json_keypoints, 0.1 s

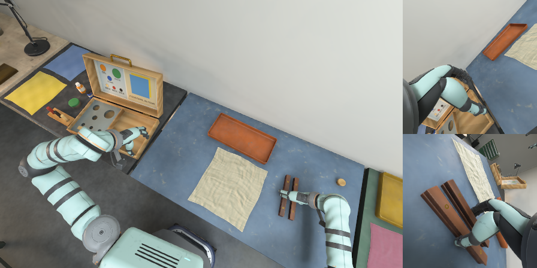R 587 -313 15, 24 5 -97, -18 98 0, 61, tips 13 4 105, 18 76 106, 4 78 105. L 395 287 304, 0 0 -100, -100 0 0, 66, tips 13 0 105, 18 -78 106, 3 -79 105. Base. Camera 268 -47 910, 40 24 -89, 49 -87 -1
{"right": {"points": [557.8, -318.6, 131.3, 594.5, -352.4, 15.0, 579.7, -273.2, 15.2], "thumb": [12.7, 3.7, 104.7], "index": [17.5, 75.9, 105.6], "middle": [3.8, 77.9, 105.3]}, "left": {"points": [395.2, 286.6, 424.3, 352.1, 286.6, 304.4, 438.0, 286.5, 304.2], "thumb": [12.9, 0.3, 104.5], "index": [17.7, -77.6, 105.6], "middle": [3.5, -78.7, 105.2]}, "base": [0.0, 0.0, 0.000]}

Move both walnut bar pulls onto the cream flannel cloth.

{"right": {"points": [557.8, -318.5, 131.3, 592.9, -343.7, 15.0, 581.3, -281.7, 15.2], "thumb": [12.7, 15.0, 104.7], "index": [17.5, 65.6, 105.6], "middle": [3.8, 66.4, 105.3]}, "left": {"points": [400.0, 283.7, 418.2, 367.1, 284.3, 298.3, 432.3, 283.1, 298.1], "thumb": [12.9, -11.7, 104.5], "index": [17.7, -66.6, 105.6], "middle": [3.5, -66.7, 105.3]}, "base": [0.1, 0.0, 0.000]}
